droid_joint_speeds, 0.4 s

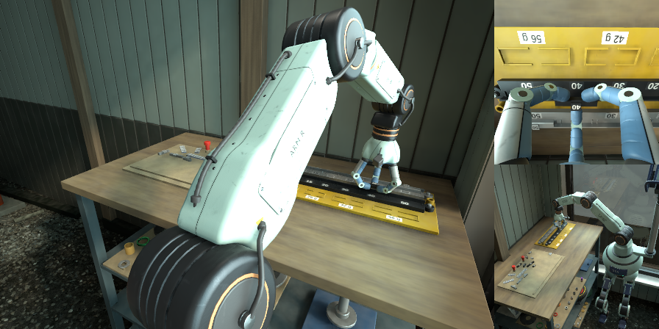R joints 104 48 70 12 66 -79, -170 -605 42, 1 1 -100, 86 -50 0, 23, tips 0 -20 132, 15 8 132, -18 10 132. Torso joints 166. Base. Camera -182 171 414, 43 -81 -40, -88 -47 0

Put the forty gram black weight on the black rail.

[-0.01, 0.01, 0.04, -0.01, -0.07, -0.01, 0.94, 0.000, 0.000, 0.000, 0.000, 0.000, 0.000, 0.000, 0.000, 0.000, 0.000, 0.000, 0.000, 0.000]
